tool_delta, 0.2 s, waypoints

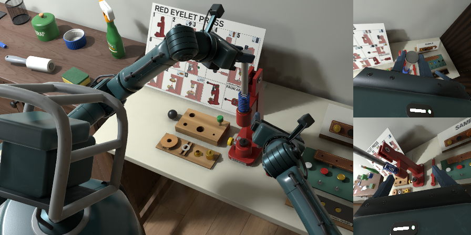R 165 829 741, 12 47 87, 85 41 -33, 100. L 95 681 855, 68 57 46, 57 0 -82, 33. Base. Camera 1877, -7 72 69, 99 10 0

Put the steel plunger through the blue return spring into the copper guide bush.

R500500500 L495500503500500500492 B500500500
